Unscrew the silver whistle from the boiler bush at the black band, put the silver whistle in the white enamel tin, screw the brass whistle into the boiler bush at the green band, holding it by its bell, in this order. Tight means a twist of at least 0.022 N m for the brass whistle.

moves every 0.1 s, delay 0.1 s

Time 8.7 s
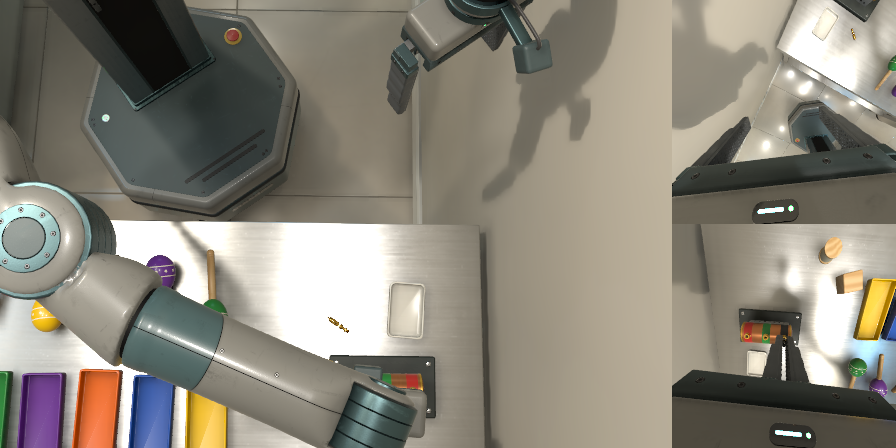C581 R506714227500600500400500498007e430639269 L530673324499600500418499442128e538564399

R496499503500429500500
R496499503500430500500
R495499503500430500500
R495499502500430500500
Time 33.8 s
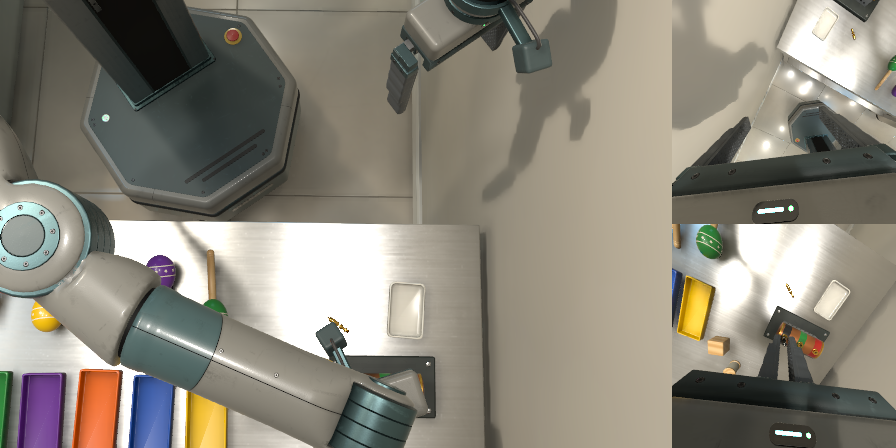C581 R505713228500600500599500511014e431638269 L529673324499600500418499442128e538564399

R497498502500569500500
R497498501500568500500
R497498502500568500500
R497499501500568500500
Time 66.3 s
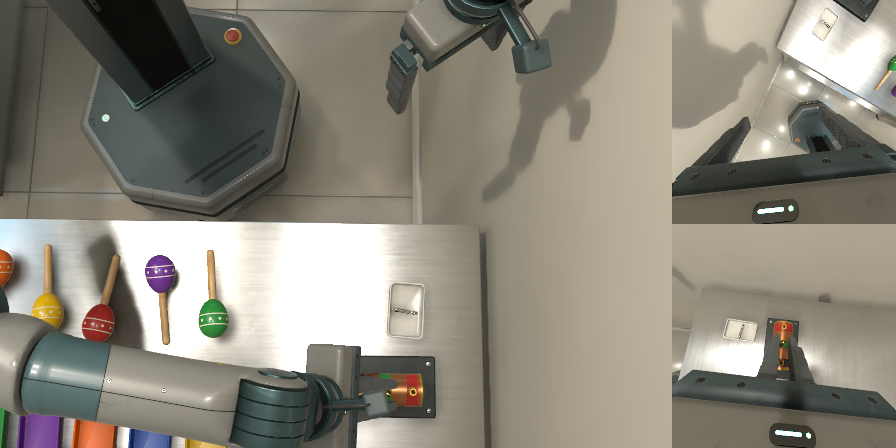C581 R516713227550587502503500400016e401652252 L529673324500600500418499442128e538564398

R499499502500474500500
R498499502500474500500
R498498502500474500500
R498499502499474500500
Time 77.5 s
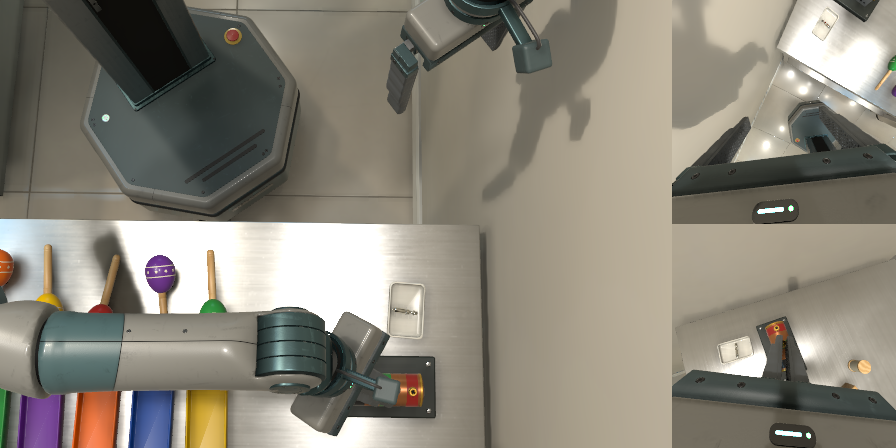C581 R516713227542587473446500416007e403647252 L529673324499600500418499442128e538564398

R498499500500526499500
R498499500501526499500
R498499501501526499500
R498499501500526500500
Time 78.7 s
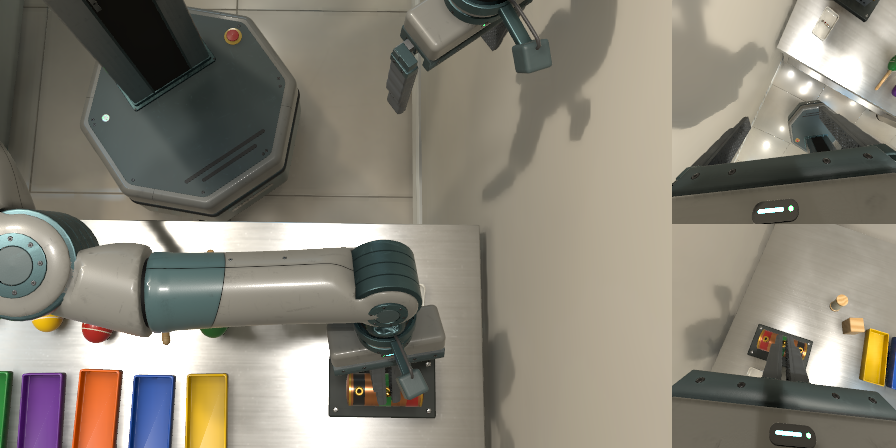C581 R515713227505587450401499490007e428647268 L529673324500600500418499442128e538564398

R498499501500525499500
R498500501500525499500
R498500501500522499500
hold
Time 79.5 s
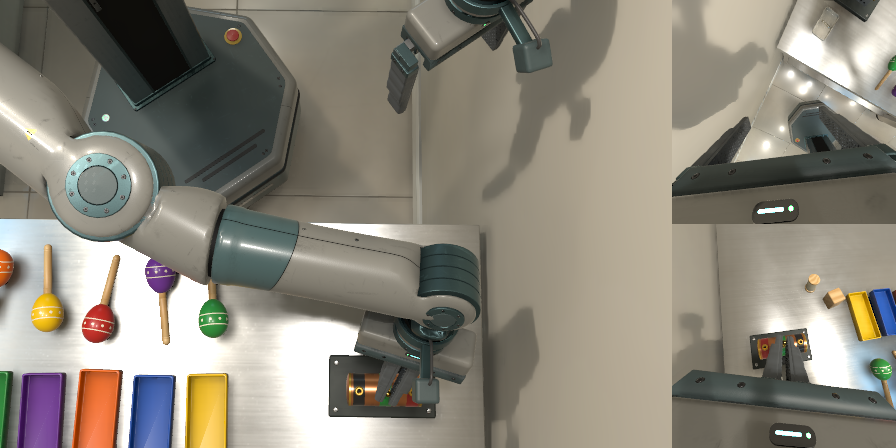C581 R515713227486587452404500528007e443646283 L529673324499600500418499442128e538564398

R498500501500500500510
R498500501500500500509
R498499501
hold
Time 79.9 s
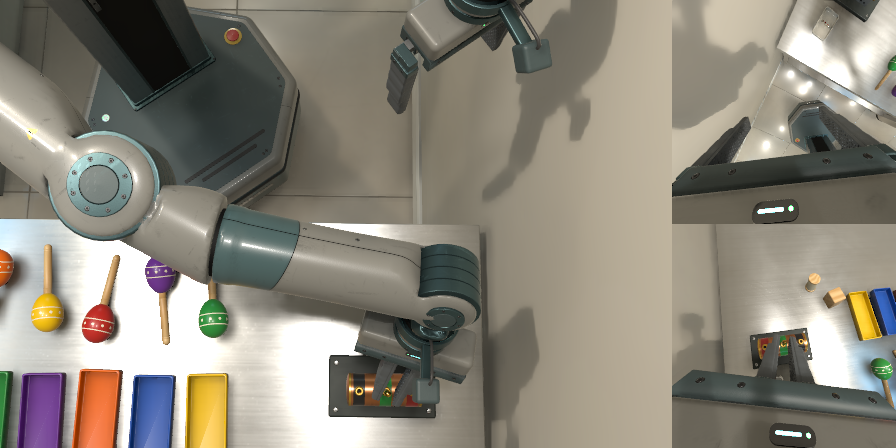C581 R515713227485587452404499529016e443646283 L530673324499600500418499442128e538564398

R498498501500499499500
R498498500500492499500
R498499500500484499500
R497499500500477500500
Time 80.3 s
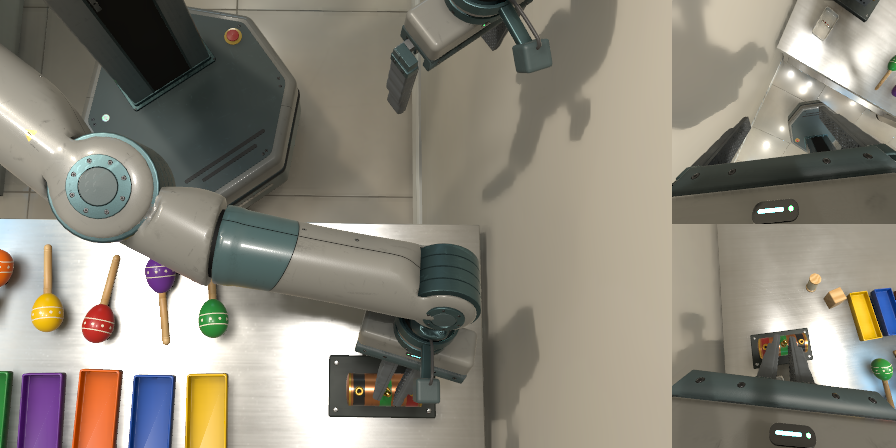C581 R515713227488587451403500525016e439646279 L530673324499600500418499442128e538563398

R497499501500475500500
R498499501501474500500
R499499502501474500500
R499499501501474500500
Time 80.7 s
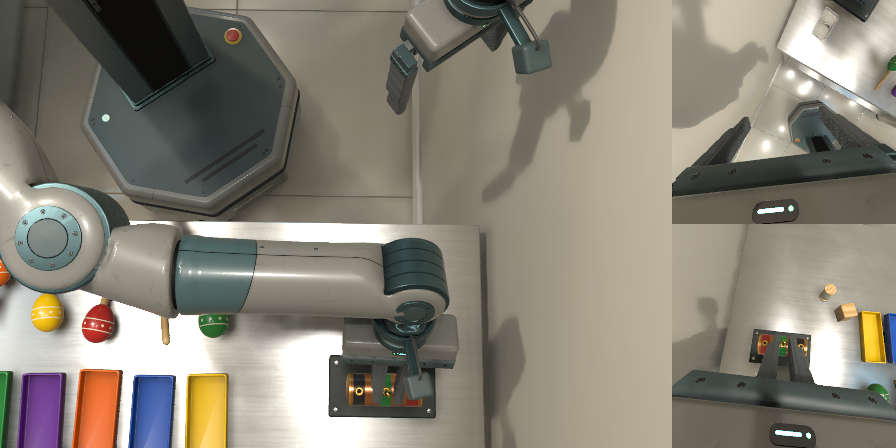C581 R515713227502586450400500496016e428647268 L529673324499600500418499442128e538564398

R499499501500474500500
R498499500500474500500
R499499501500474499500
R499498501501474499500
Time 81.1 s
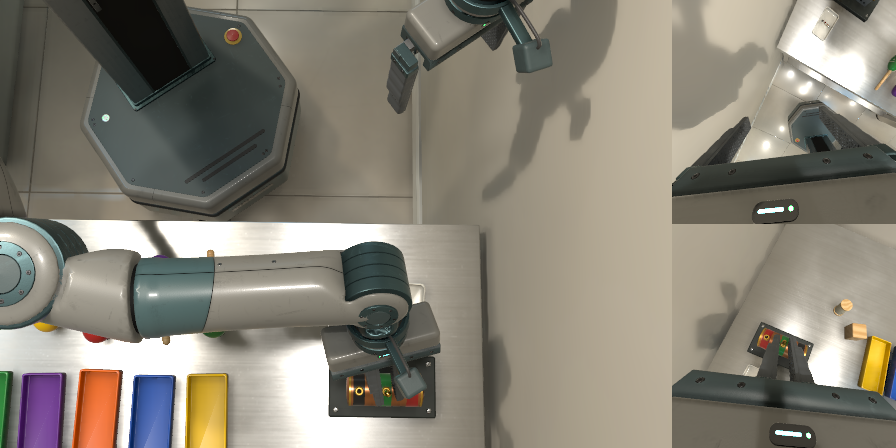C581 R515713227516586452406499467016e418647260 L529673324499600500418499442128e538564398

R499498501501474500500
R499498501500474500500
R499499500500474500500
R499499501500474499500
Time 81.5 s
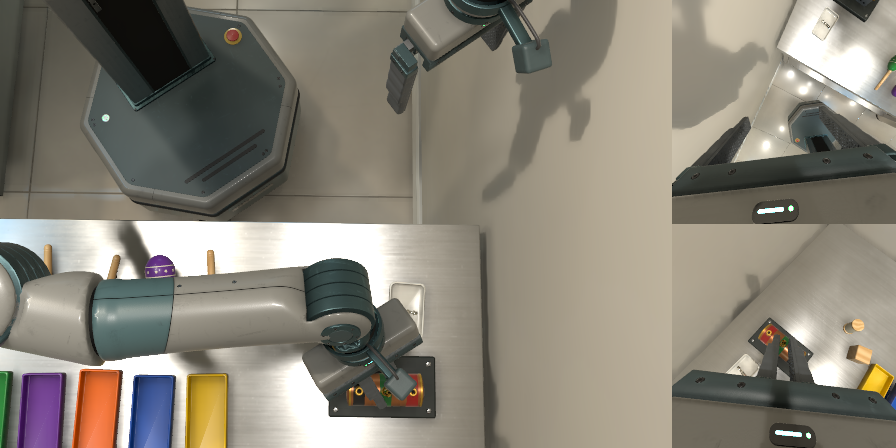C581 R516713227529587459419499441016e410648255 L529673324499600500418499442128e538564398

R499499501501474499500
R498499501500474499500
R499498501500474500500
R499498501500474500500
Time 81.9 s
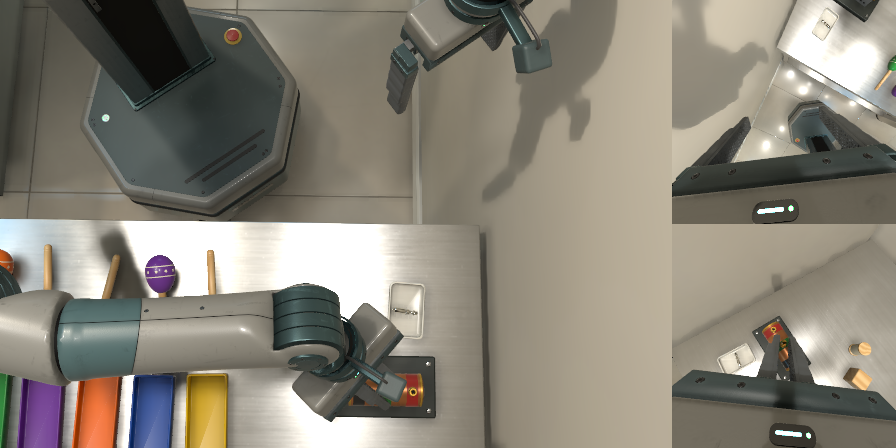C581 R515713227540587470440500420016e403648252 L529673324499600500418499442128e538564398

R499498501500474500500
R499499501501474499500
R499499501500474499500
R499499501500474499500
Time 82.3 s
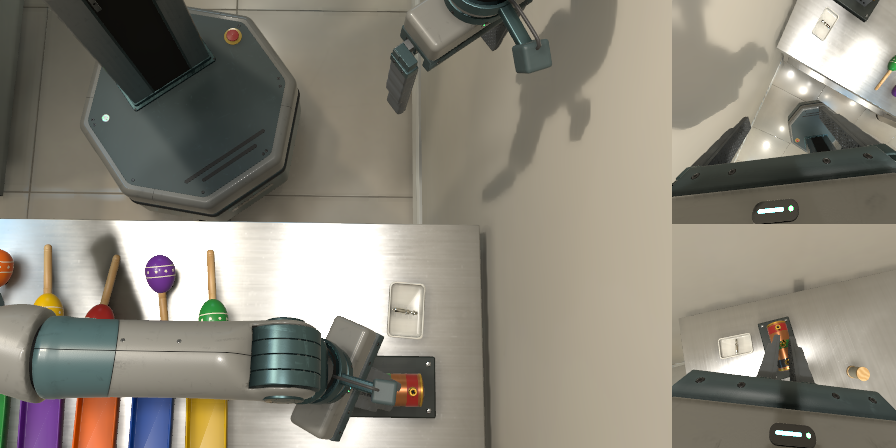C581 R516713227547587483467500406016e399649251 L529673324499600500418499442128e538564398

R499499501500474500500
R499499502500474500500
R499498502500474500500
R499498501500474499500
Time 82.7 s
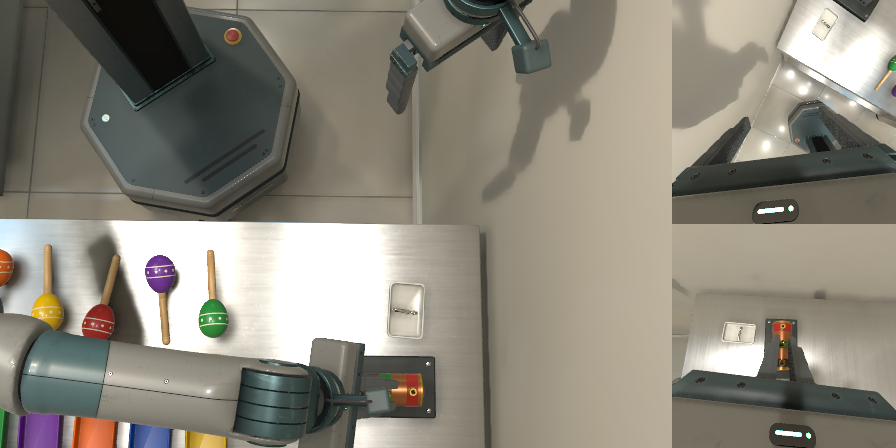C581 R516713228550587498496500400016e400650251 L529673324500600500418499442128e538564398

R498498501500474499500
R499499502500474500500
R499499502500474500500
R499499502499474500500
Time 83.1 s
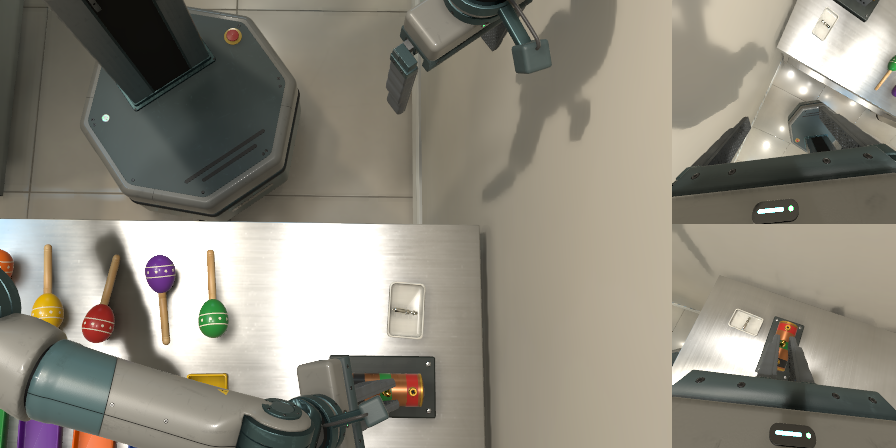C581 R516713227548587513525500403016e406651254 L529673324500600500418499442128e538564398

R498499502499475500500
R498499502499481500500
hold
R498498502500496500500
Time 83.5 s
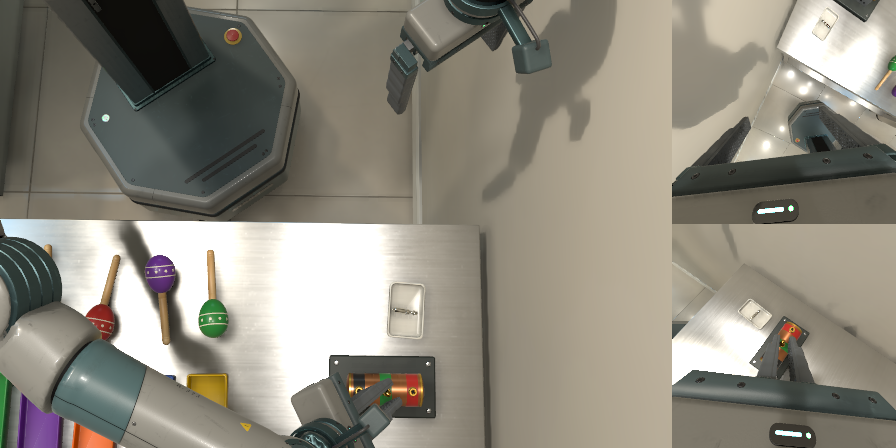C581 R516713228543587525549500413016e416649259 L530673324500600500418499442128e538564398

R497498502500499500484
hold
R498499500
hold
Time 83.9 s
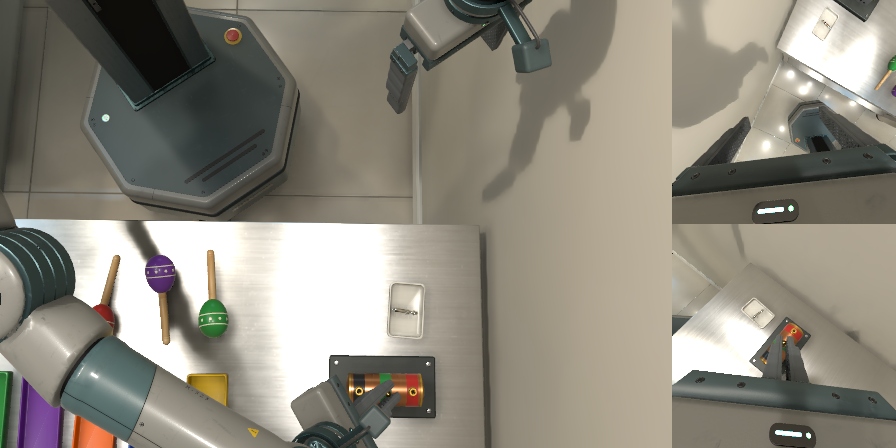C581 R516713228543587526551500414007e417648260 L529673324500600500418499442128e538564398

R498499500500501500500
R498499500499508500500
R498499499499516500500
R498499499500523500500
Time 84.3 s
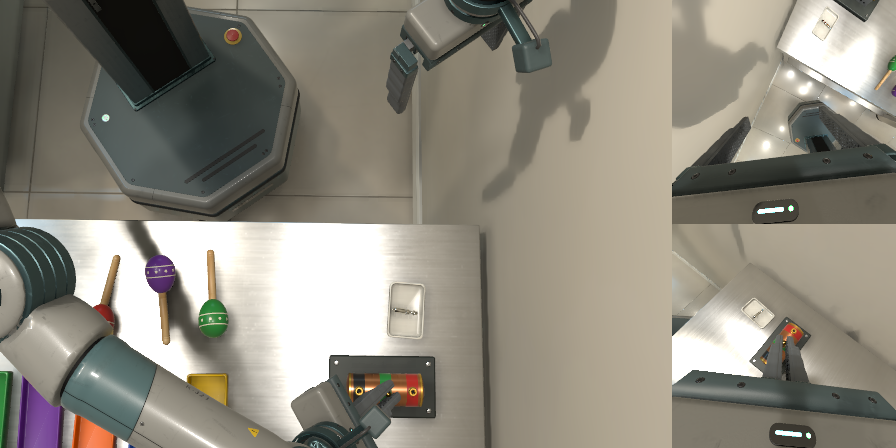C581 R516713228543587524548500412007e413649258 L529673324499600500418499442128e538564398

R498499499500526499500
R498499500501526500500
R498499500500526500500
R498499500501526500500
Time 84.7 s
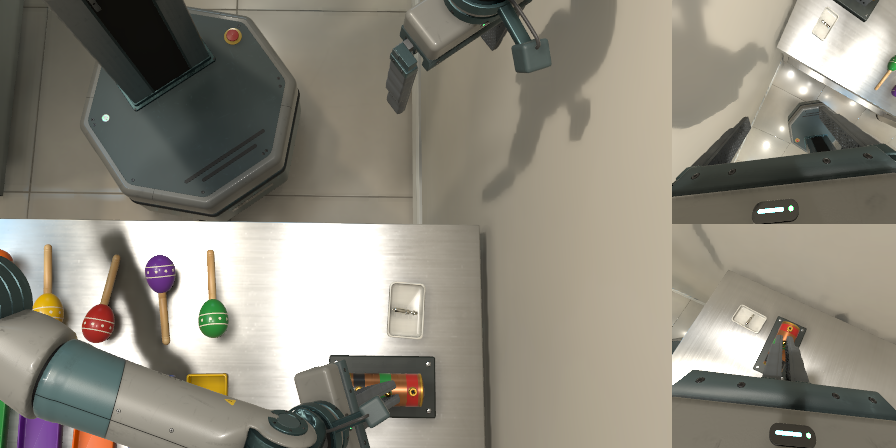C581 R516713228549587510521500402007e403650253 L529673324499600500418499442128e538564398

R498499500500526500500
R498499500501526500500
R498499500501526500500
R498499500501526500500
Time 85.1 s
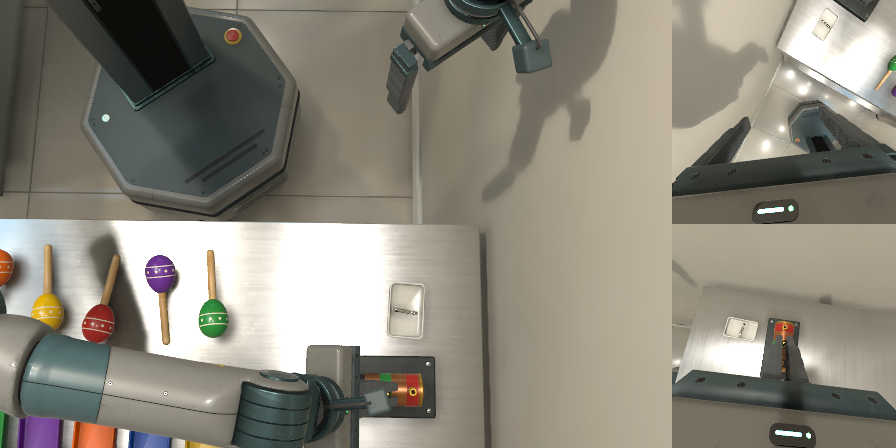C581 R516713228550587495491499400007e399649251 L529673324499600500418499442128e538564398

R498499500501526500500
R498499500501526500500
R498499500500526500500
R498499500500526500500
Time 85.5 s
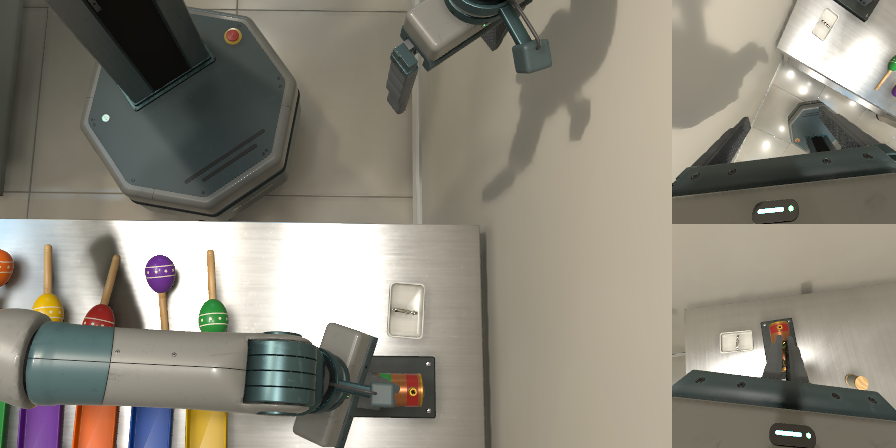C581 R516713227546587481462500407007e400647251 L529673324499600500418499442128e538564398

R498499500500526500500
R498499500501526500500
R498499500501526499500
R498499501501526499500
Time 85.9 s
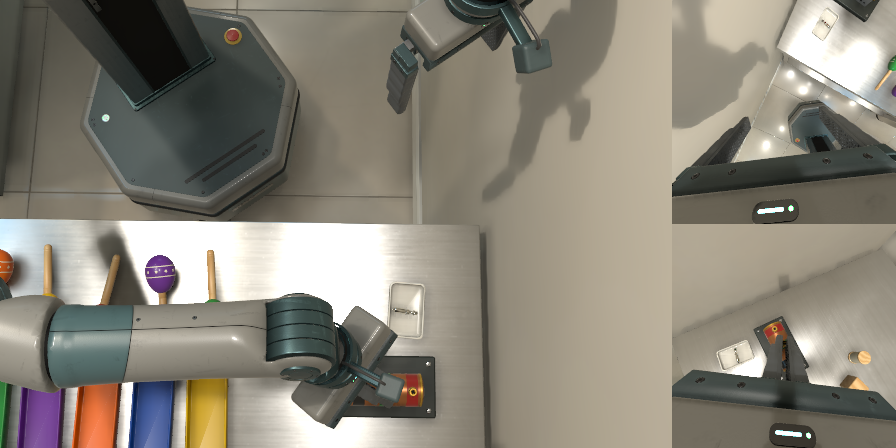C581 R516713227538587468437499423007e405646253 L529673324499600500418499442128e538564398

R498499501500526499500
R498499501500525500500
R498499501500525500500
R497499501501525500500
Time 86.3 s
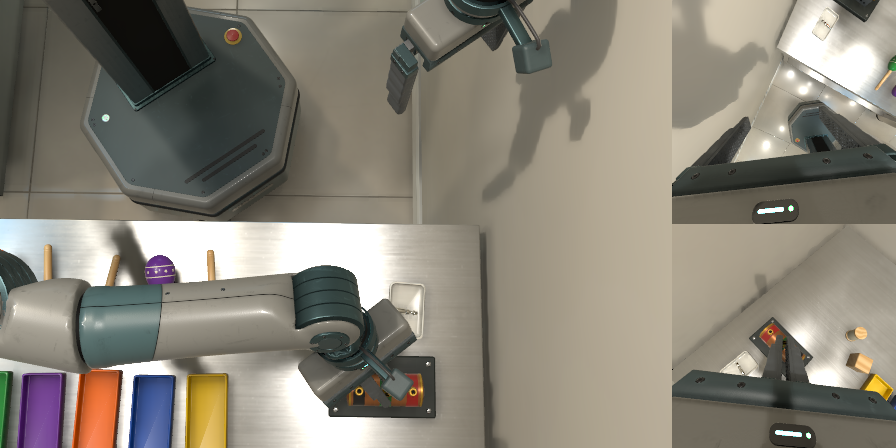C581 R516713227527587458417500445007e413646257 L529673324499600500418499442128e538564398

R497499501501526499500
R497499501501526499500
R498499501500526500500
R498499501500526500500
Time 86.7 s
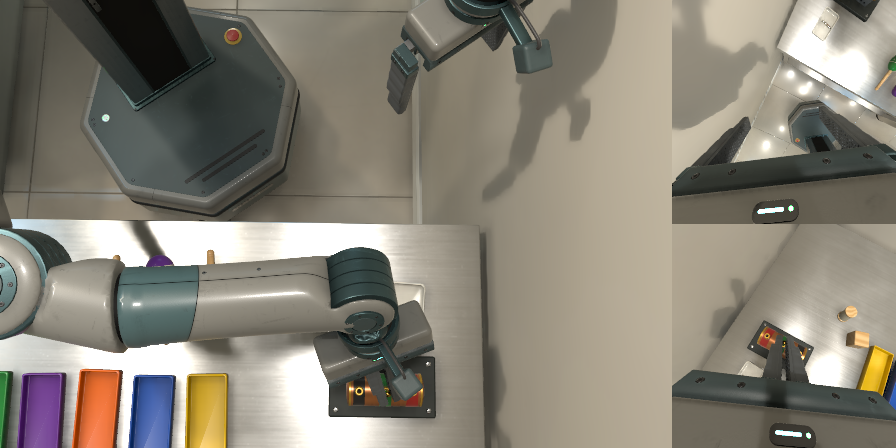C581 R515713227514587452404500472007e422646263 L530673324499600500418499442128e538563398

R498499501500526500500
R498499501500526499500
R498500501500525499500
R498500501500525499500
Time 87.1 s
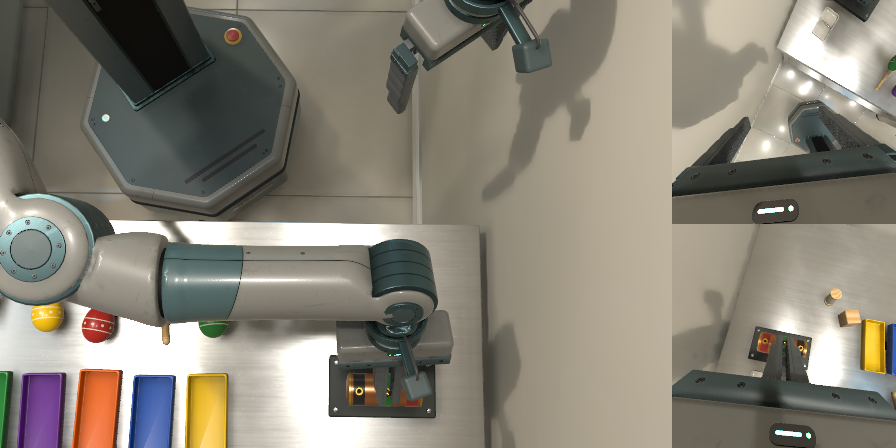C581 R515713227499587450400500502007e432646272 L529673324500600500418499442128e538564398

R498500501500524499500
R498500501500518500500
hold
hold
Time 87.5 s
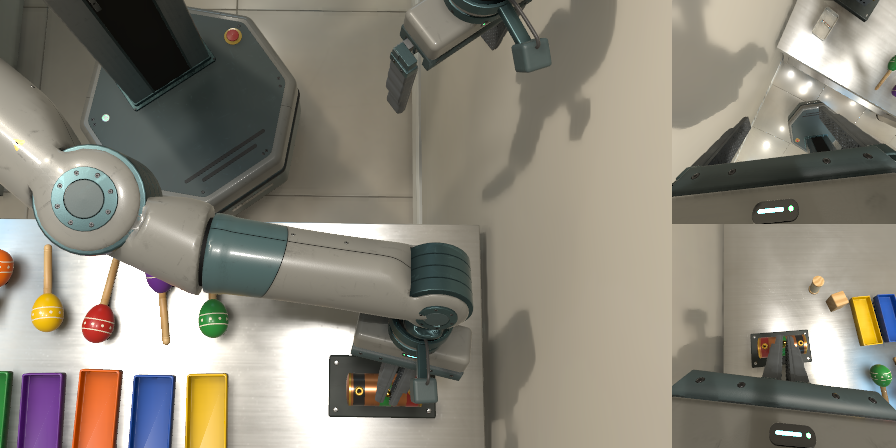C581 R515713227486586452404499527007e443645283 L529673324500600500418499442128e538564398

hold
R498500501500500499500
hold
hold
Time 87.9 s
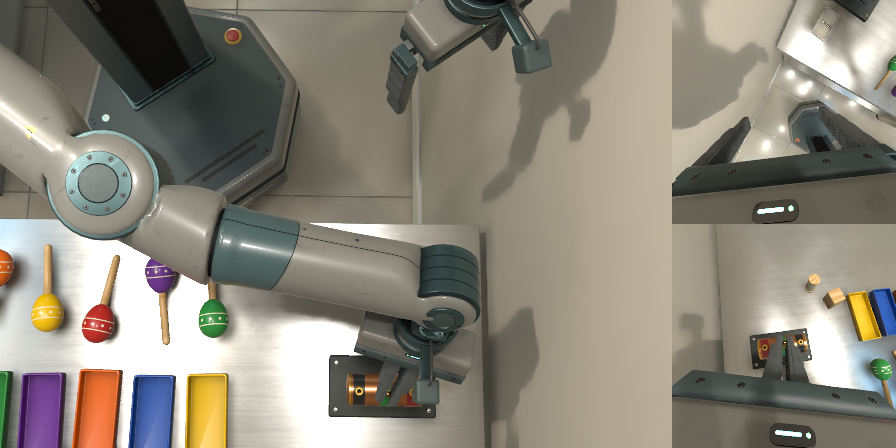C581 R515713227485586452404500529007e443645283 L529673324500600500418499442128e538564398

hold
R499500501500499499510
R499500501501499499509
R498499501
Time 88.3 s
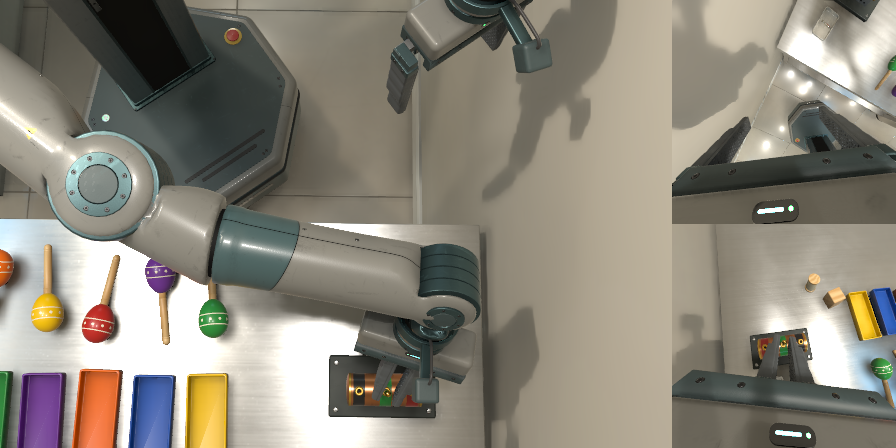C581 R515713227486587452404500528016e443645283 L530673324499600500418499442128e538564398

hold
R497498501500496500500
R498498501499488500500
R498498500499481500500
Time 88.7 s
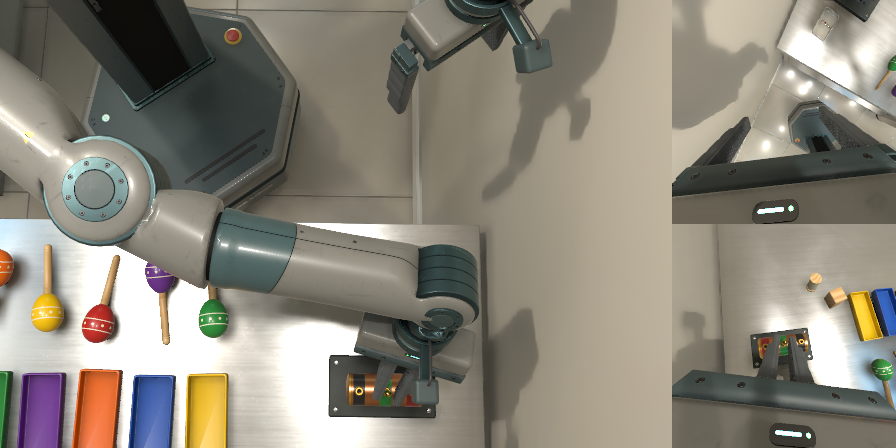C581 R515713227488587452403500524016e440646280 L530673324499600500418499442128e538563398

R498499500500476500500
R498499500501474500500
R498499501501474500500
R499499502501474500500
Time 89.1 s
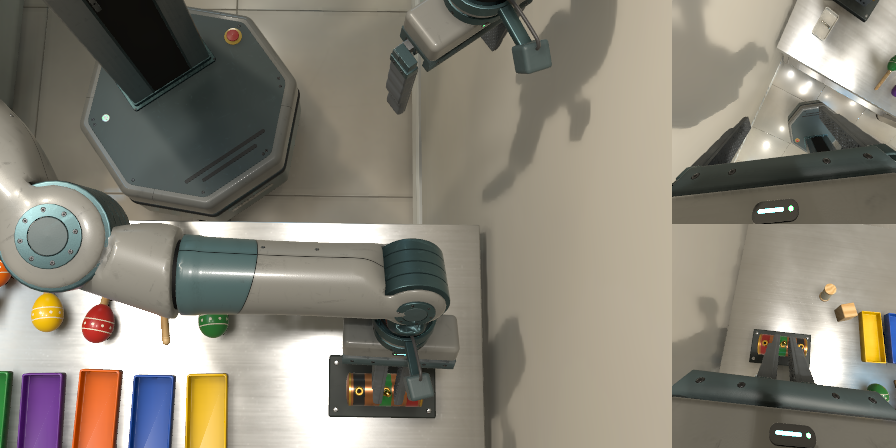C581 R515713227502587450400500496016e429646269 L529673324499600500418499442128e538564398

R499499502500474500500
R499499501500474500500
R499499500500474499500
R499499500501474499500
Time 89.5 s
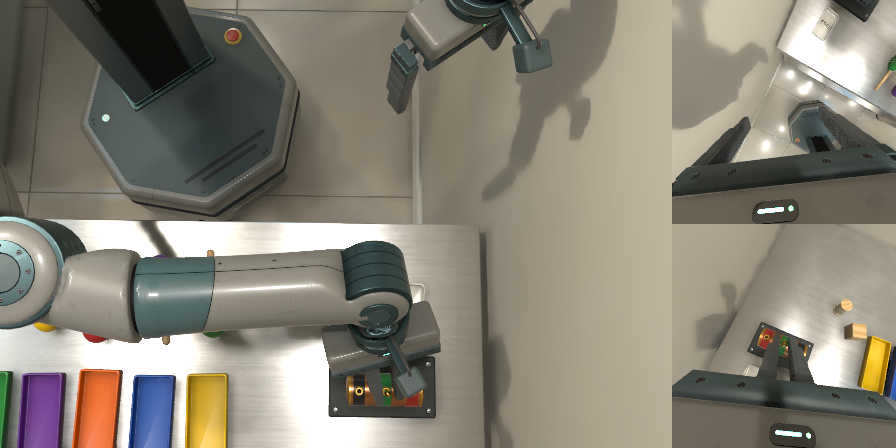C581 R515713227516586452406499467016e419646261 L530673324499600500418499442128e538564398

R498499501501474500500
R499499501500474500500
R499499501500474500500
R499499501500474499500e479500488
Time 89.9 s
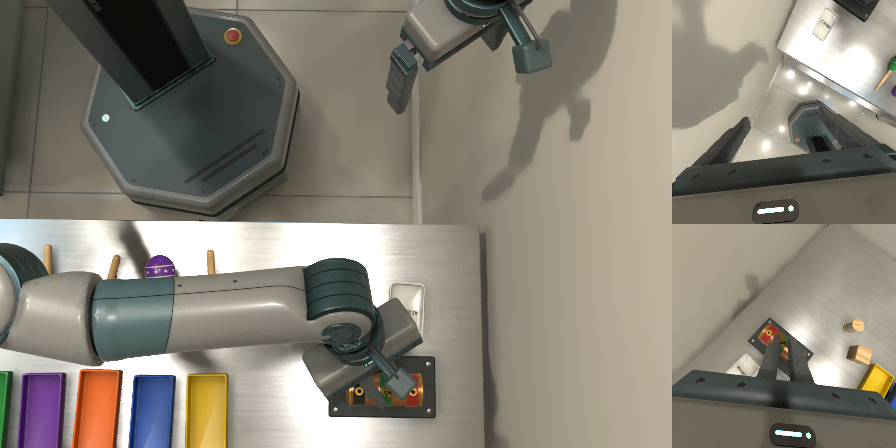C581 R516713227529587459419499441016e411647256 L529673324499600500418499442128e538564398

R499498500501474499500
R499498501501474499500
R499498501500474500500
R499499501500474500500
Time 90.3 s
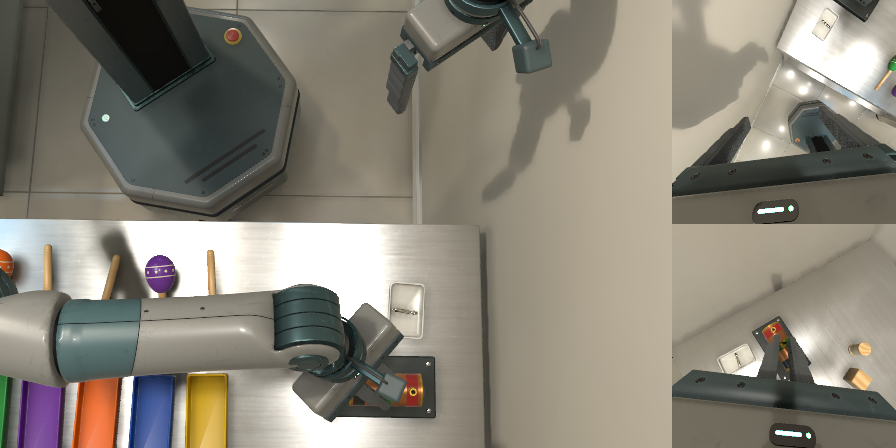C581 R516713227540587470440500420016e404646252 L529673324499600500418499442128e538564398

R499499502500474500500
R499499501500474499500
R499499501500474499500
R498499501500474499500
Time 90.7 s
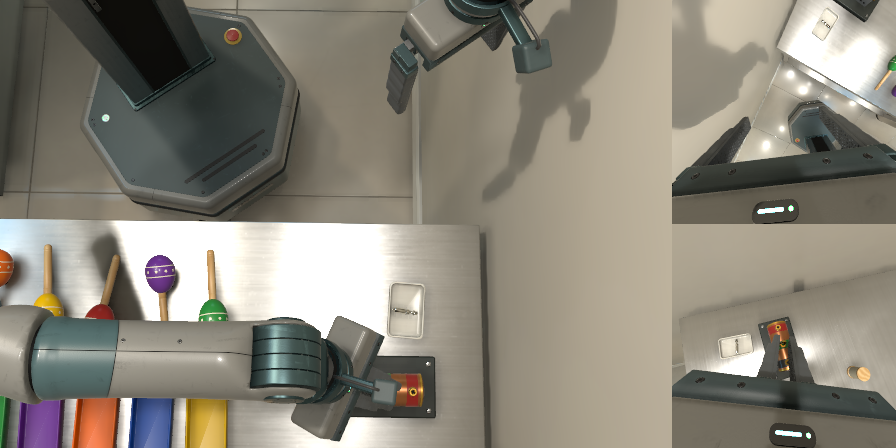C581 R516713228547587483467500406016e400647251 L529673324499600500418499442128e538564398

R499498501500474500500
R499498501500474500500
R499498501500474500500
R499499501500474500500
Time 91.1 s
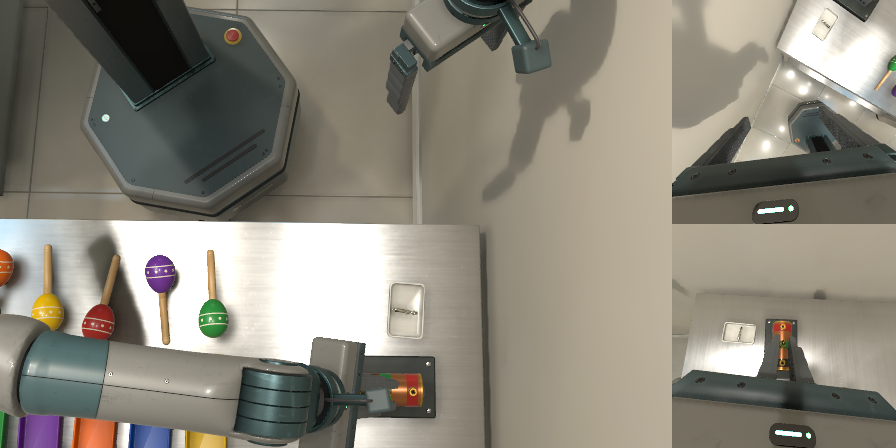C581 R516713227550587498496500400016e400649251 L529673324500600500418499442128e538564398

R498499502500474500500
R499499502500474499500
R499499502500474499500
R498499501500474500500
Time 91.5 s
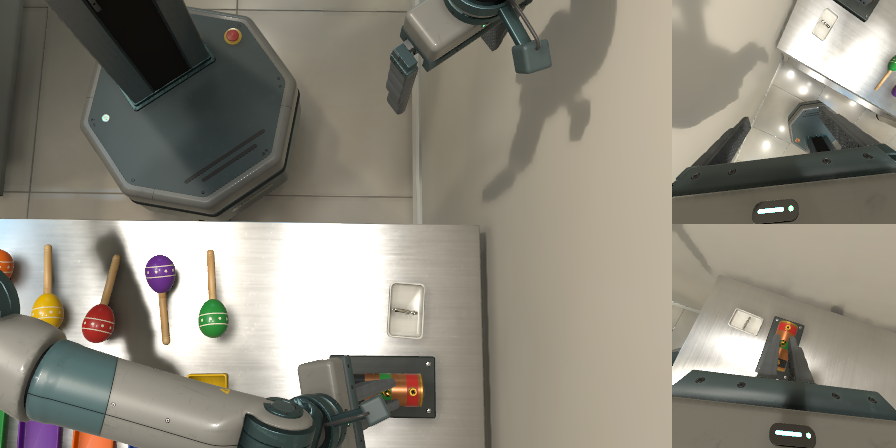C581 R516713227548587513525500403016e405650253 L529673324500600500418499442128e538564398

R499498502500474500500
R499498502499477500500
hold
hold
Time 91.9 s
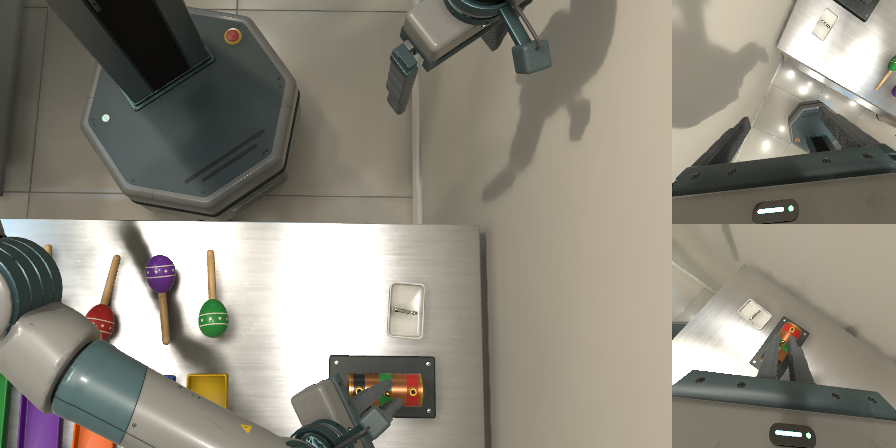C581 R516713228543587525549500413016e416648259 L530673324500600500418499442128e538564398

R497499502500498500500
R497499501500500500484
hold
R498499500
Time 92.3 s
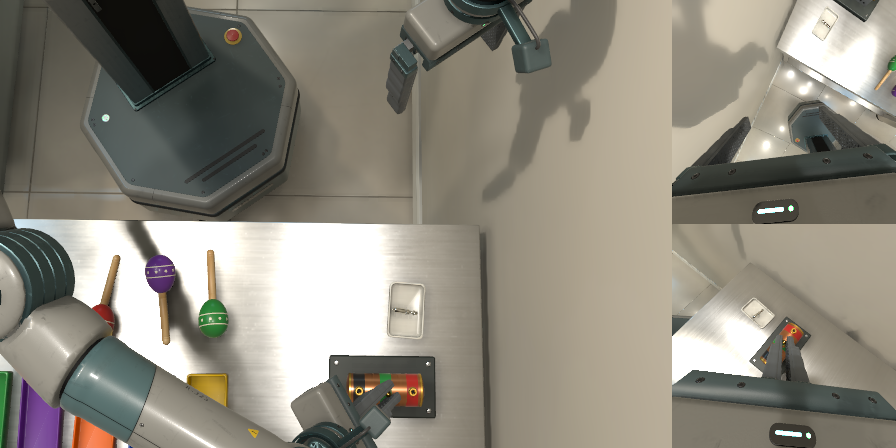C581 R516713228543587526551500414007e417648260 L529673324500600500418499442128e538564399

hold
R498499500500504500500
R498499500500512500500
R498499500500519500500
R498499500500524499500
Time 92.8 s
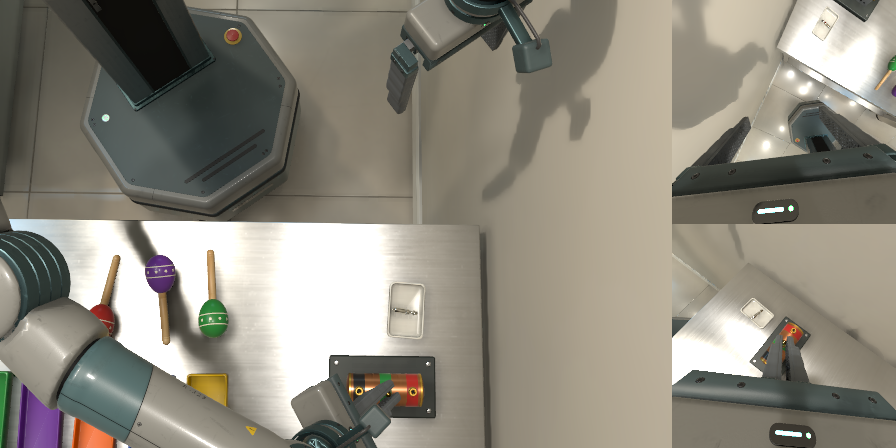C581 R516713228544587523545500411007e411649257 L529673324499600500418499442128e538564398

R498499499500526500500
R498499500500526500500
R498499500500526500500
R498499500500526500500
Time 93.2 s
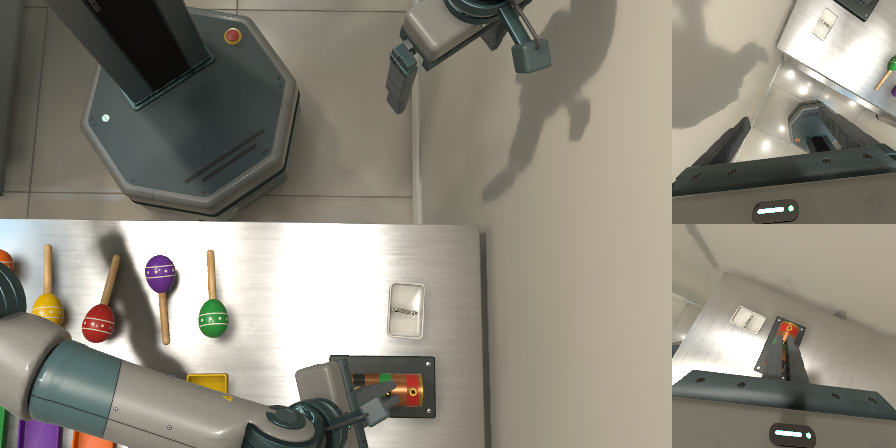C581 R516713228549587508518500402007e402649252 L529673324499600500418499442128e538564398

R498499500501526500500
R498499500501526500500
R498499500501526500500
R498499500501526500500
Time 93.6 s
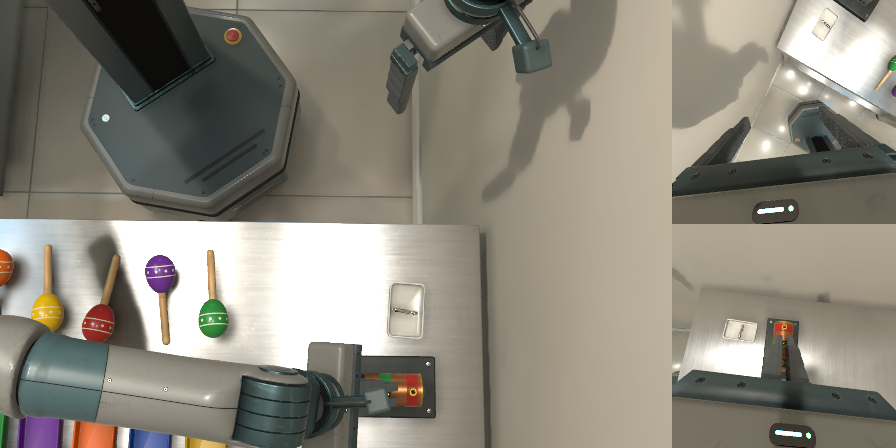C581 R516713228550587493488500401007e399647250 L529673324499600500418499442128e538564398

R498499500501526500500
R498499500501526500500
R498499500501526500500
R498499500501526500500
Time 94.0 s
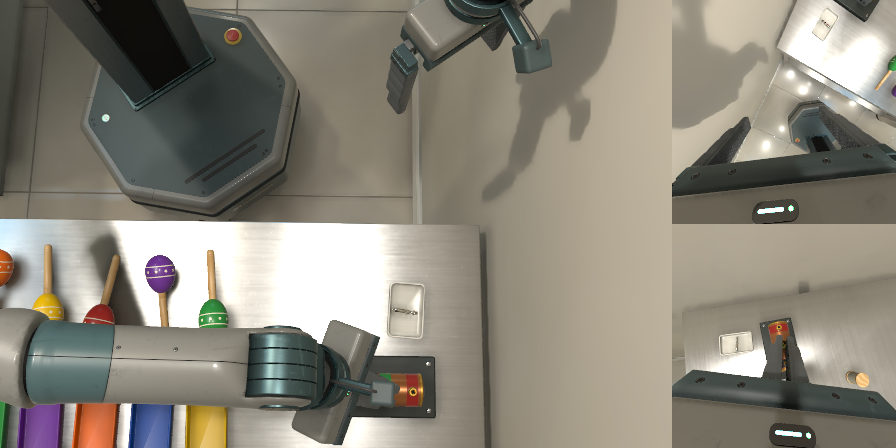C581 R516713227545587479459500409007e401646251 L529673324499600500418499442128e538564398

R498499500500526500500
R498499500500526500500
R498499500500526500500
R498499501501525500500
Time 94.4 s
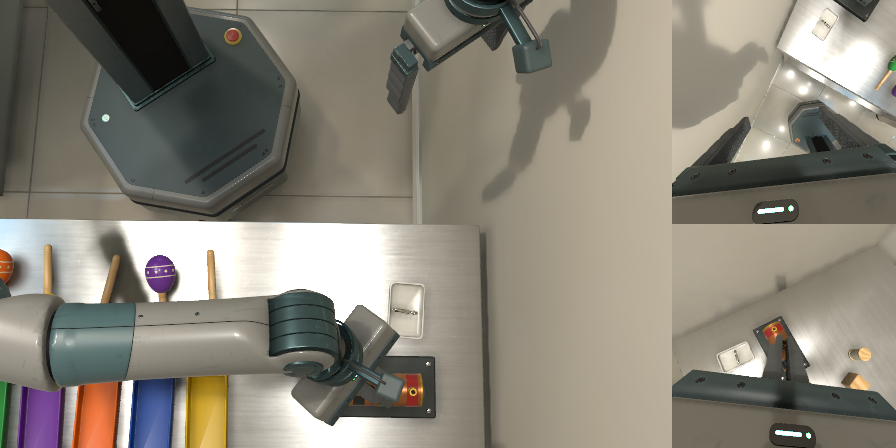C581 R516713227537587466434499425007e406645253 L529673324499600500418499442128e538564398

R498499501501525500500
R498499501501525499500
R498499501500526499500
R498499501500526500500
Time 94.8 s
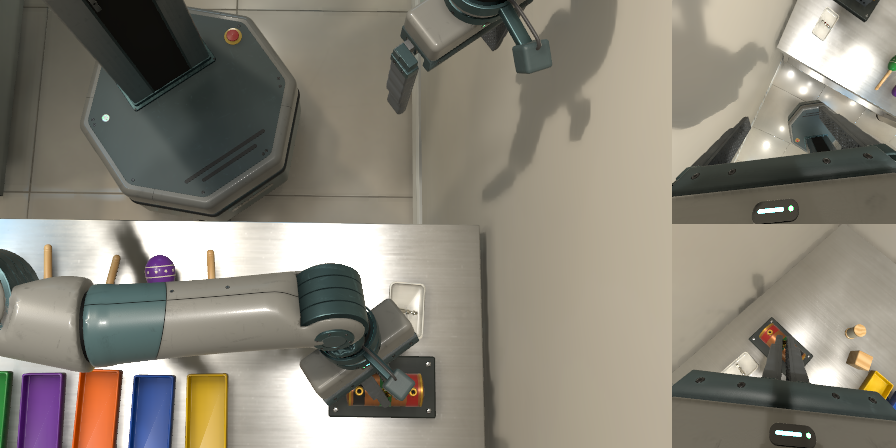C581 R515713227526587457415500448007e414645257 L530673324499600500418499442128e538564398

R498499501500526500500
R498499501501526500500
R498499501500526499500
R497499501500526499500
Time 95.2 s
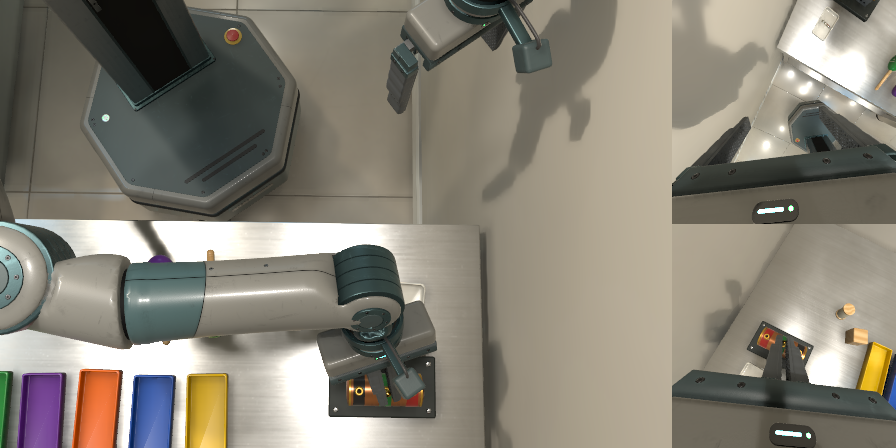C581 R515713227514587452404499472007e421645262 L530673324500600500418499442128e538564398

R498499501500525499500
R498500501500525499500
R498500501500525500500
R498500501500526499500
